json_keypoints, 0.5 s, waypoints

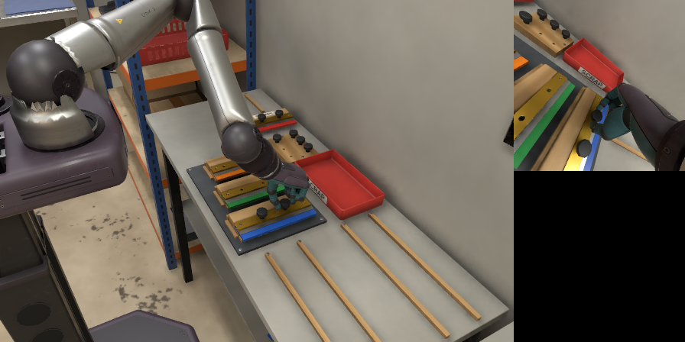R 465 -117 906, 0 0 -100, 100 0 0, 14, tips 15 27 124, 15 66 125, 6 45 64, -10 43 57, -22 41 52. Base. Camera 76 -731 1552, 36 71 -61, 89 -46 0
{"arm": {"points": [464.8, -117.7, 1026.3, 448.0, -117.4, 906.3, 481.8, -117.4, 906.3], "thumb": [14.6, 26.8, 124.2], "index": [15.2, 65.8, 125.2], "middle": [6.3, 45.4, 64.0], "ring": [-9.6, 42.6, 57.0], "little": [-22.1, 40.7, 52.3]}, "base": [0.0, 0.0, 0.000]}

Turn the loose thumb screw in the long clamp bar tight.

{"arm": {"points": [464.8, -117.6, 1026.2, 453.0, -117.3, 906.2, 477.0, -117.3, 906.3], "thumb": [0.0, 34.8, 124.5], "index": [30.0, 57.8, 124.9], "middle": [6.3, 45.4, 67.4], "ring": [-9.6, 42.2, 59.5], "little": [-21.1, 40.2, 54.4]}}
